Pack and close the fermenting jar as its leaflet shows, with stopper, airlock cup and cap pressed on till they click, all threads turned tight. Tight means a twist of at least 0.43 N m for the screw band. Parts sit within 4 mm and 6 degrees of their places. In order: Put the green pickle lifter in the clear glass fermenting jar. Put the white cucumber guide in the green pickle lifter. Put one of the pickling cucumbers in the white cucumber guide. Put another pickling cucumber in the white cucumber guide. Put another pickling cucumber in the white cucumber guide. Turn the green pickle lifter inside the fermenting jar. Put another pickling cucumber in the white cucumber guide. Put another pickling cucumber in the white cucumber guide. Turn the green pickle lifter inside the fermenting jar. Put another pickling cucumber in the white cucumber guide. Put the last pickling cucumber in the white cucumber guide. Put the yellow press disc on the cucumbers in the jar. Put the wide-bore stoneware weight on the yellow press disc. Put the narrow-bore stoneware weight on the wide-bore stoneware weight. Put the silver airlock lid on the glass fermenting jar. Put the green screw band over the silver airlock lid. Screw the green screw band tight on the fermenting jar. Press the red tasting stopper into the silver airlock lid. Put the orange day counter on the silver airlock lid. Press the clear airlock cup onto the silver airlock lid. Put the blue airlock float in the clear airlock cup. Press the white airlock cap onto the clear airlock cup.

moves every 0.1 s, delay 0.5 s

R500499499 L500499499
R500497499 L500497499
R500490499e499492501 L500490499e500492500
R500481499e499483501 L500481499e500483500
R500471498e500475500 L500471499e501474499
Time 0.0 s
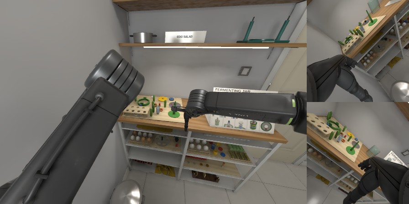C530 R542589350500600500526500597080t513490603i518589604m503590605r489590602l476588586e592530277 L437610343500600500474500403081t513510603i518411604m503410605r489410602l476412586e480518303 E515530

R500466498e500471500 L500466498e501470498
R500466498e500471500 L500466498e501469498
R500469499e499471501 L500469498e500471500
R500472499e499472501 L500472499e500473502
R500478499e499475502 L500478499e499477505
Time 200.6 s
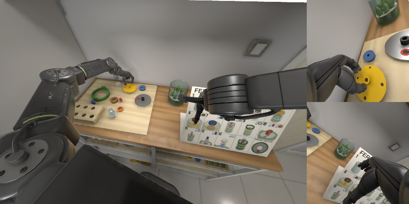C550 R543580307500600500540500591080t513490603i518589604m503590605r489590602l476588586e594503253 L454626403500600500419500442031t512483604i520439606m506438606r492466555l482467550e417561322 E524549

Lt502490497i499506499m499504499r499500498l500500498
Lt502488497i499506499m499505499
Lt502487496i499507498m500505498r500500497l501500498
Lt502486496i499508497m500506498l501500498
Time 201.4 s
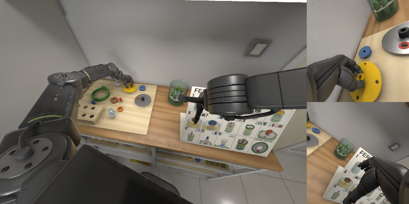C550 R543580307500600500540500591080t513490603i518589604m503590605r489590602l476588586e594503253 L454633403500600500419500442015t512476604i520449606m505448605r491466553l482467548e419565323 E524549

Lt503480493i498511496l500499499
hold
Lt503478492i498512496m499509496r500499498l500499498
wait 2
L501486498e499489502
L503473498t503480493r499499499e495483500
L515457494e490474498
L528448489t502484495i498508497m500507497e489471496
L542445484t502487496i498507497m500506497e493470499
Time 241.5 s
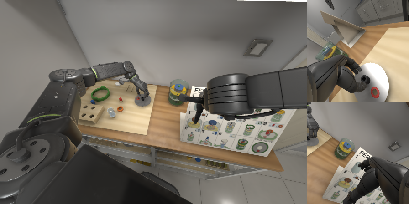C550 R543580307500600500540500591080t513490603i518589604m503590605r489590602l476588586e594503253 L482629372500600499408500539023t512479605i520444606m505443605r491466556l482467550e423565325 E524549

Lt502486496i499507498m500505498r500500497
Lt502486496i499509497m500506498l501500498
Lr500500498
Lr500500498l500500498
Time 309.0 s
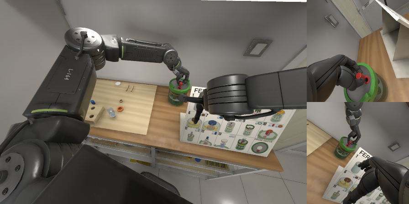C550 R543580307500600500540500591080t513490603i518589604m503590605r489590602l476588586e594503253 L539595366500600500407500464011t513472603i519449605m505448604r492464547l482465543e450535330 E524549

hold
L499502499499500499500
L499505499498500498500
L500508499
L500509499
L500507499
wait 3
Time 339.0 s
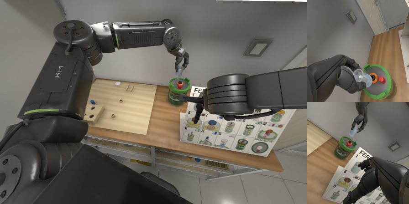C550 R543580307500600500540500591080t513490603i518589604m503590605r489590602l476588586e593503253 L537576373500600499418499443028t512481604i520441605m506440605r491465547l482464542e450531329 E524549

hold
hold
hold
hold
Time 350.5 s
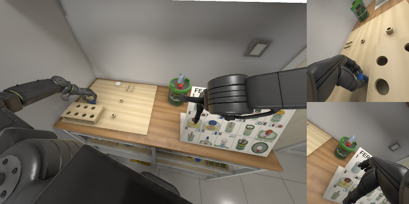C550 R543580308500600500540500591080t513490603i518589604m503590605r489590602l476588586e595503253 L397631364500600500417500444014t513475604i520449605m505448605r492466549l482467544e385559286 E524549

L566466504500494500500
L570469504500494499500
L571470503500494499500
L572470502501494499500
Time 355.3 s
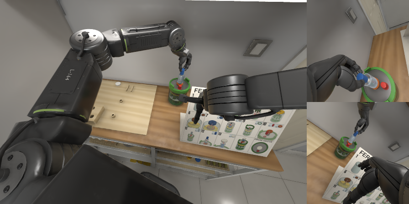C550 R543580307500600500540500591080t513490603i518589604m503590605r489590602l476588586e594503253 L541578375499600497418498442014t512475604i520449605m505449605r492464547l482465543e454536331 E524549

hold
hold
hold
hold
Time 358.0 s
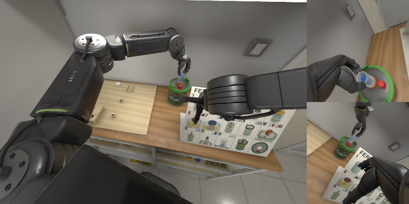C550 R543580307500600500540500591080t513490603i518589604m503590605r489590602l476588586e594503253 L541583375499600496418497442029t512481604i520441605m505439605r492466551l482467546e454538331 E524549

hold
Lr500500501l501500501
L500499498
L498499499t500503500i500497500m500498500
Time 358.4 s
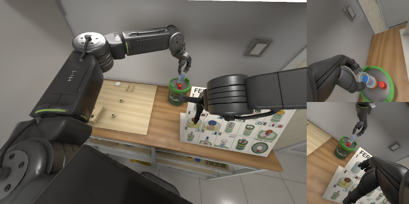C550 R543580307500600500540500591080t513490603i518589604m503590605r489590602l476588586e594503253 L541580375499600496418497442028t513481604i520441605m506440605r492466553l482467549e454537331 E524549

L489501503500496500500t500508500i500491500m500492500
L476504508500492500500t500514500i500486500m500487500e483498499
L459507514500487500500t500516500i500485500m500485500e471498498
L445509519501483500500i500489500e461499496
L436511522501480500500t500506500e457502495
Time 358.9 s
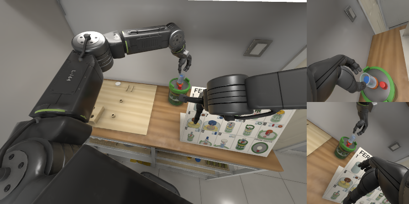C550 R543580307500600500540500591080t513490603i518589604m503590605r489590602l476588586e594503253 L541579375499600496418497442028t513481604i520441605m506440605r492466555l482467550e454537331 E524549

L432511523501478500500e456503493
L432511524500477500500e459505492
L431512524500477500500e462505491
L432512524500477500500
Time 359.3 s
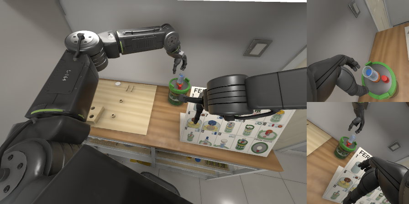C550 R543581307500600500540500591080t513490603i518589604m503590605r489590602l476588586e593503253 L533581378499600496424497436057t513495605i520426605m506426605r492466555l482467550e450536331 E524549

L431513524501478501500
L431512524501478501500
L431513524501477501500
L432513524501477501500e476508490
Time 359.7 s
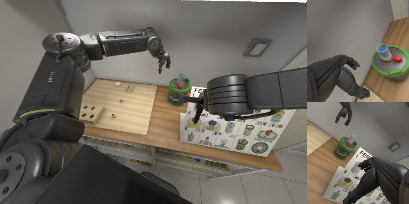C550 R543580307500600500540500591080t513490603i518589604m503590605r489590602l476588586e594503253 L513584385501600497440498420064t513499605i520422605m506423605r492466555l482467550e436537329 E524549

L433515524501477501500e480507491
L434517523501478501500e483507492
L434520523501478501500e486508493
L435524523501479501500
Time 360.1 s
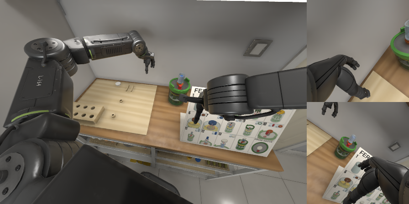C550 R543580307500600500540500591080t513490603i518589604m503590605r489590602l476588586e594503253 L489589394501600498464498407064t513499605i520422605m506423605r492466555l482467550e422540324 E524549

L436527522501479501500
L438531522501479501500
L440534521501480501500
L441538521501480501500
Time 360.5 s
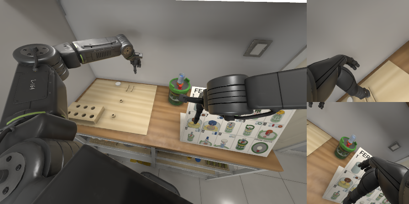C550 R543580307500600500540500591080t513490603i518589604m503590605r489590602l476588586e594503253 L469594402501600498487499401064t513499605i520422605m506423605r492466555l482467550e416542321 E524549

L442540520501481501500
L446542518501482501500e514519510
L452543516501484501500
L466540511501488501500
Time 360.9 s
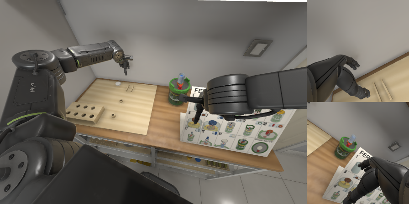C550 R543580307500600500540500591080t513490603i518589604m503590605r489590602l476588586e594503253 L449603409501600499509499400064t513499605i520422605m506423605r492466555l482467550e414547321 E524549

L480535506
L492525502
hold
L500505499
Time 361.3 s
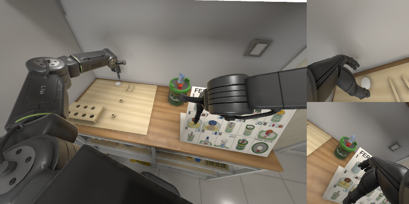C550 R543580307500600500540500591080t513490603i518589604m503590605r489590602l476588586e594503253 L432617415501600499528499404064t513499605i520422605m506423605r492466555l482467550e417553323 E524549

hold
hold
hold
hold
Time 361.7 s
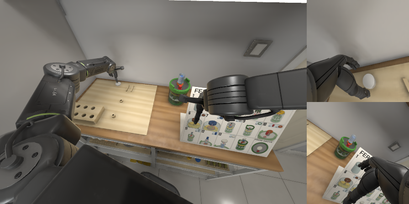C550 R543581307500600500540500591080t513490603i518589604m503590605r489590602l476588586e594503253 L427626417501600499534499406064t513499605i520422605m506423605r492466555l482467550e420557324 E524549

hold
L502498498
hold
hold
L501498498
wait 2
L500509498t500496500i500505500m500505500
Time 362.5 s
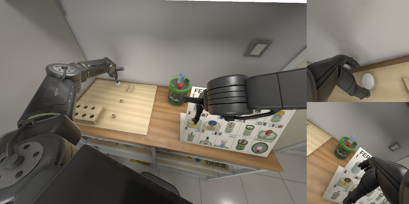C550 R543581307500600500540500591080t513490603i518589604m503590605r489590602l476588586e594503253 L427627417500600500534500406064t513499605i520422605m506423605r492466555l482467550e421558324 E524549

L500520498
L501529498t500496500m500505500
L501530498t500496500i500505500m500505500
L501522498t500496500m500505500
Lt500496500i500505500m500505500
Lt500496500i500505500m500505500
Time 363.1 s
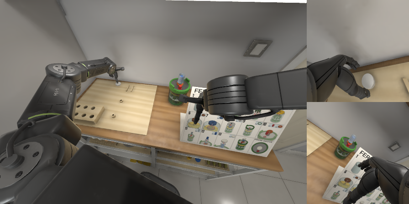C550 R543581307500600500540500591080t513490603i518589604m503590605r489590602l476588586e594503253 L427627417500600500534500406060t513497605i520425605m506425605r492466555l482467550e422559325 E524549

Lt500496500i500505500m500505500
Lt500496500i500505500m500505500
Lt500496500i500505500m500505500
Lt500496500i500505500m500505500
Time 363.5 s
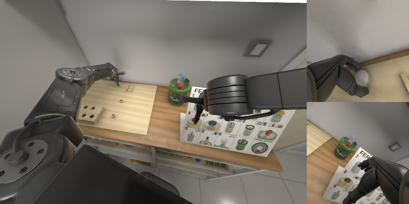C550 R543581307500600500540500591080t513490603i518589604m503590605r489590602l476588586e594503253 L427636417500600500534500406051t513493605i520430605m506430605r492466555l482467550e424563325 E524549

Lt500501500i500506500m499500500
Lt501488498i499505499m499505498r500500499l500500499
Lt502475494i499510497m499511496r500500497l500500498
Lt502469492i498512497m500513495
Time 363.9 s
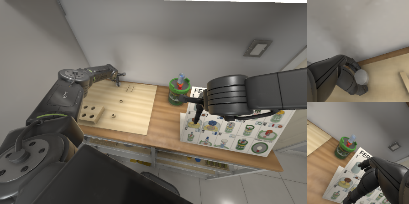C550 R543581307500600500540500591080t513490603i518589604m503590605r489590602l476588586e594503253 L427637417500600500534500406041t513489605i520435605m506436605r492466555l482467550e425564326 E524549

Lt502472493i499513497l500500498
Lt502471492i498516496m500515495r500500498l500500498
Lt502470492m500516495r500500498
Lt502469491r499500498l501500498
Li498516496r499500498
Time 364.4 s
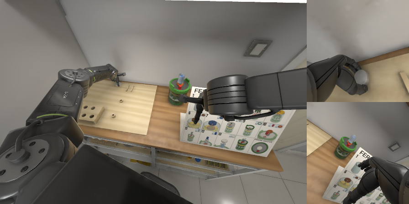C550 R543581307500600500540500591080t513490603i518589604m503590605r489590602l476588586e594503253 L427637417500600500534500406036t513488604i520438605m505438605r492466554l482467549e425564325 E524549

Lt502467490r500500498l500499498
Lm499516494r500499498l500500498
L500496498t503466489r500499498
L500486498i498516495l500499498
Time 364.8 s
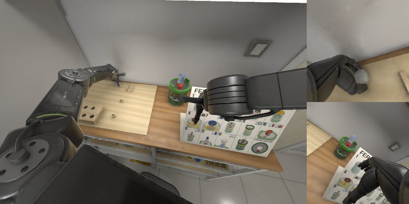C550 R543581307500600500540500591080t513490603i518589604m503590605r489590602l476588586e594503253 L427637417500600500534500406035t513487604i520439605m505439605r492466551l482467547e425564325 E524549

L502473497
L509458495500503500500e485474496
L519448491500506500500r500499499
L531445486500510500500
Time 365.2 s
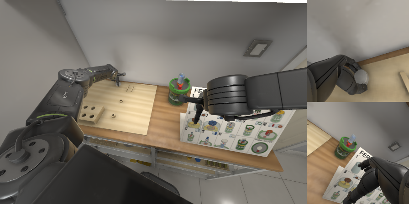C550 R543581307500600500540500591080t513490603i518589604m503590605r489590602l476588586e594503253 L427637417500600500534500406035t512487604i520439605m505439605r492466549l482466545e425564325 E524549

L541446482500513500500
L548447480500516500500
L551448480500517500500
L553450479499518500500e496478496
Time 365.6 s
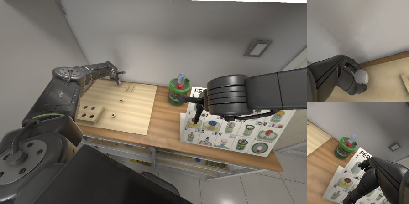C550 R543581307500600500540500591080t513490603i518589604m503590605r489590602l476588586e594503253 L428631417500600500534500406035t512486604i521439605m504439605r492465548l482465543e422561325 E524549

L555453478499518500500
L558457477499519500500
L561460476500520500500
L563465475500521499500
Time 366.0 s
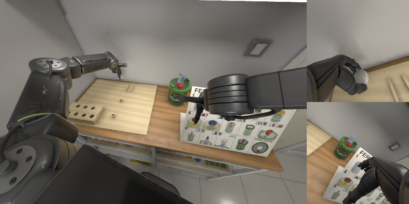C550 R543580307500600500540500591080t513490603i518589604m503590605r489590602l476588586e594503253 L438614413500600500523500403035t512486604i521439605m504439605r492464547l482465543e416551322 E524549

L565469474500521499500e514486506
L567474474499522499500e518485507
L568478473499522500500
L569481473499522500500
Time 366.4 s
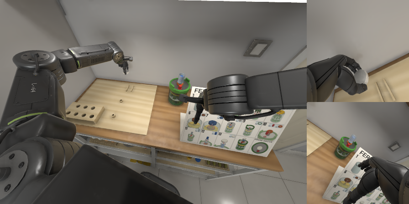C550 R543581307500600500540500591080t513490603i518589604m503590605r489590602l476588586e594503253 L456599407500600500502500400035t512486604i521439605m504439605r492464547l482465543e415544321 E524549

L569483473500522500500
L568484473500523500500
L568484473500523499500
L568483473500522499500e536492511
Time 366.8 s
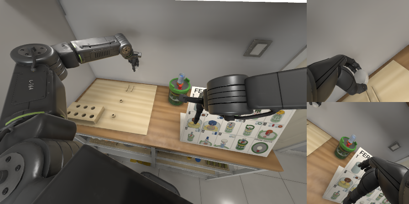C550 R543581307500600500540500591080t513490603i518589604m503590605r489590602l476588586e594503253 L473591400500600500482500402035t512486604i521439605m504439605r492464547l482465543e417541322 E524549

L568482473500522499500e539491510
L567480473500522500500e542490509
L567479473500522500500e544492508
L567479473500522500500e546493506
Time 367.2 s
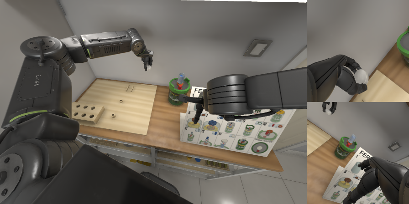C550 R543580307500600500540500591080t513490603i518589604m503590605r489590602l476588586e594503253 L494585393500600500460500408035t512486604i521439605m504439605r492464547l482465543e425538325 E524549

L565481474500521499500
L556492477500518499500
L543505482500514499500
L527518488500509499500i497517495m501517494
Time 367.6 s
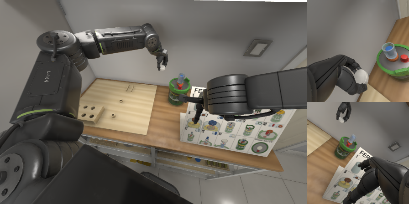C550 R543580307500600500540500591080t513490603i518589604m503590605r489590602l476588586e594503253 L517579384500600500437500422035t512486604i521439605m504439605r492464547l482465543e439534329 E524549

L513523493
L504519497
L501511498
hold
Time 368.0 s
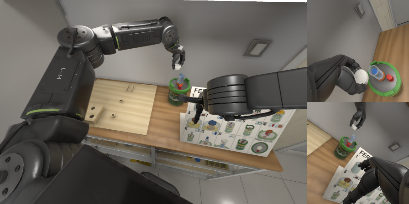C550 R543580307500600500540500591080t513490603i518589604m503590605r489590602l476588586e594503253 L536575377500600500422499438035t512486604i521439605m504439605r492464547l482465543e452534330 E524549

L500501498
hold
hold
hold
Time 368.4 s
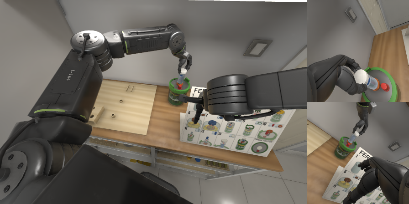C550 R543580307500600500540500591080t513490603i518589604m503590605r489590602l476588586e594503253 L541581375500600500418500442035t512487604i520439605m505439605r492464547l482465543e454537331 E524549

hold
L499500499
L498500499
hold
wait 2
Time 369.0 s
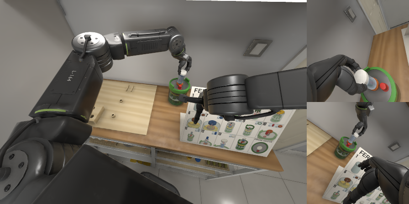C550 R543580307500600500540500591080t513490603i518589604m503590605r489590602l476588586e594503253 L542582375500600500418500442035t512487604i520439605m505439605r492464547l482465543e454537331 E524549

hold
L501500499499500502500
L501501500498500504500
L502501500496500506500
L503501500496500506500
L503501500496500506500
L503502499496500506500
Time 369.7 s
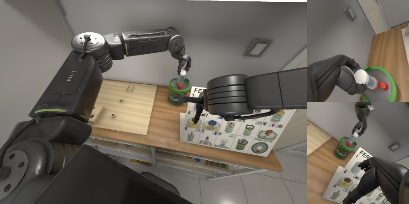C550 R543580307500600500540500591080t513490603i518589604m503590605r489590602l476588586e594503253 L541582375500600500418500442035t512487604i520439605m505439605r492464547l482465543e454538331 E524549

L501502500
L500503499
L500503499
L499503499
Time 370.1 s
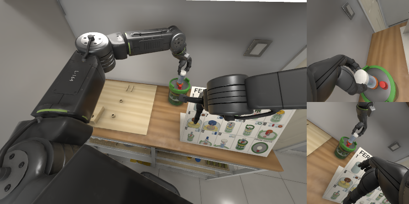C550 R543580307500600500540500591080t513490603i518589604m503590605r489590602l476588586e594503253 L542582376495600496418493442035t512487604i520439605m505439605r492464547l482465543e458538331 E524549

L499503498
L498502497
L497501497
L496501497
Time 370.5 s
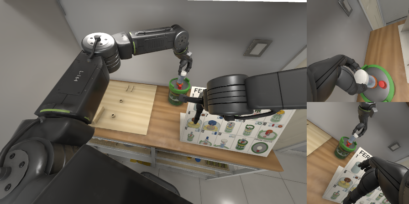C550 R543580307500600500540500591080t513490603i518589604m503590605r489590602l476588586e593503253 L542583376491599493419488443035t512487604i520439605m505439605r492464547l482465543e461538331 E524549

L496501497502500497500
L496501497504500494500e484499500
L497501498506500491500
L498501498507500490500
